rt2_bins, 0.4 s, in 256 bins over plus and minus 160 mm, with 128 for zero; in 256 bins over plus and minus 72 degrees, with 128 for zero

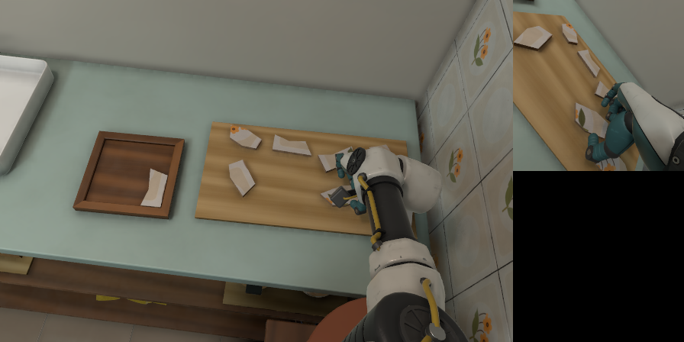R 323 -690 37, 0 0 -100, 99 -13 0, 34, tips 15 13 109, 15 80 110, 6 44 74, -10 41 66, -21 39 59. Base. Camera 25 -333 779, 47 -24 -85, -39 -92 4

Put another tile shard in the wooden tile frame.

0 129 128 112 128 128 128 164 128 128 128 128 128 128 128 128 128 128 128 128 128 128 128 128 128 128
